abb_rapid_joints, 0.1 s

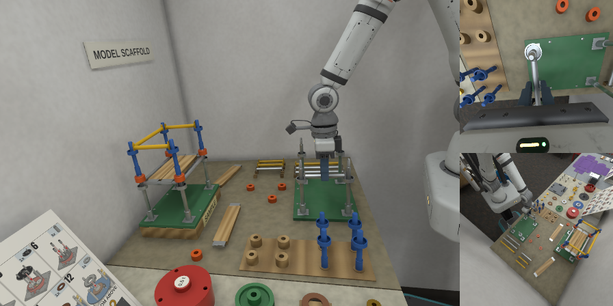R joints -19 19 131 0 31 4, 423 126 942, 0 0 -100, 27 -96 0, 18. Torso joints 528. Base. Camera 263 864 1317, 50 -79 -35, -86 -49 -14
MoveAbsJ [-19.2,18.6,130.8,-0.1,30.7,3.8], vmax, fine, tool0;
g_MoveTo 17.7;
Set_torso [527.8];
Set_base [0.0,0.0,0.0];

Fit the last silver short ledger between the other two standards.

MoveAbsJ [-19.2,18.1,130.7,-0.1,31.3,3.8], vmax, fine, tool0;
g_MoveTo 25.7;
Set_base [-0.2,0.0,0.0];
